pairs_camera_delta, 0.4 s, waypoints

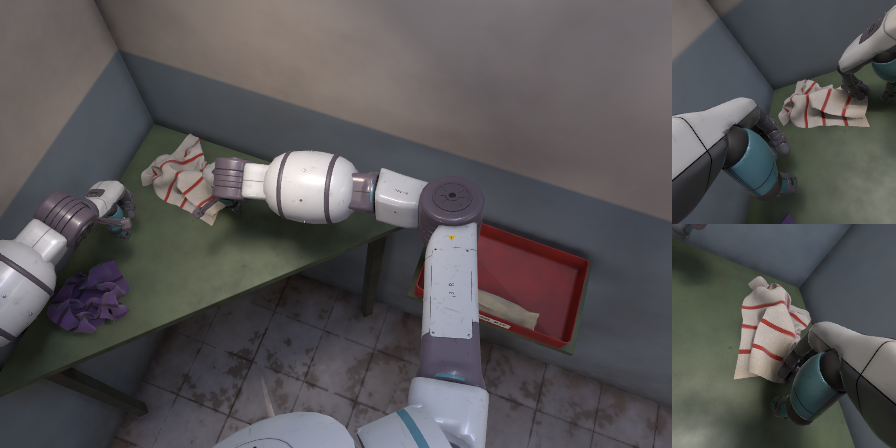R -259 -58 1423, 14 47 87, -54 -70 46, 30, tips 21 33 153, 30 83 155, 6 83 155. L -475 -3 1303, 3 49 87, 9 87 -49, 31, tips 21 -32 153, 30 -83 154, 6 -83 154. Base. Camera 1286, 0 -43 -90

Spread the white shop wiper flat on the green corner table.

R: position x=+22 y=+22 z=-6 rotation rx=-1.3 ry=-1.5 rz=-3.0 grip=+1 thumb thumb_x=+0 thumb_y=+0 thumb_z=+0 index index_x=+0 index_y=+0 index_z=-1 middle middle_x=+0 middle_y=+0 middle_z=+0 | L: position x=+1 y=-1 z=+0 grip=-1 thumb thumb_x=+0 thumb_y=+0 thumb_z=-1 index index_x=+0 index_y=+0 index_z=+0 middle middle_x=+0 middle_y=+0 middle_z=+0 | base forward=+0 left=+0 turn_left=+0.0
